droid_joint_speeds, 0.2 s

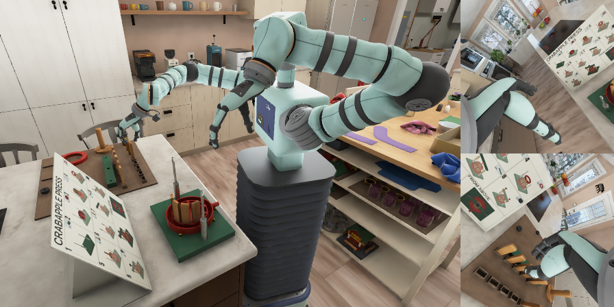R joints 97 44 -85 86 87 -80 78, 597 -97 210, 6 -20 -98, 98 20 2, 22, tips 13 22 105, 18 57 106, 3 57 105. L joints 53 135 -19 122 140 -92 79, 312 392 422, 0 -1 -100, -91 -42 0, 81, tips 13 10 103, 18 -89 104, 3 -90 105. Torso joints 333. Base. Camera 433 847 644, -22 -84 -49, -97 24 1

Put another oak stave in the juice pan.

[-0.26, 0.44, 0.05, 0.03, -0.16, 0.29, -0.61, 0.72, 0.000, 0.000, 0.000, 0.000, 0.000, 0.000, 0.000, 0.000, 0.000, 0.00, 0.00, 0.00, 0.00, 0.00, 0.00, 0.00, 0.00, 0.000, 0.000, 0.000, 0.000, 0.000, 0.000, 0.000, 0.000, 0.000, 0.000, 0.000, 0.000, 0.00]
